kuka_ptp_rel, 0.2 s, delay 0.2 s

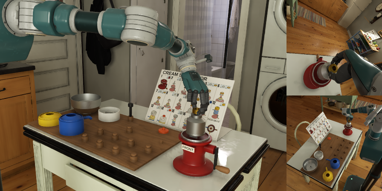R joints 82 77 -100 83 63 -97 134, 416 -580 1002, 2 1 -100, -58 -81 -2, 26, tips 16 26 124, 24 65 125, 7 68 124, -10 42 56, -22 42 51. Torso joints 815. Camera -516 -962 1329, 80 53 -27, 56 -83 2

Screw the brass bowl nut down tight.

PTP_REL {A1 -2.08, A2 -3.77, A3 3.32, A4 -10.75, A5 7.59, A6 -4.18, A7 11.63}
GRIP(10.9)
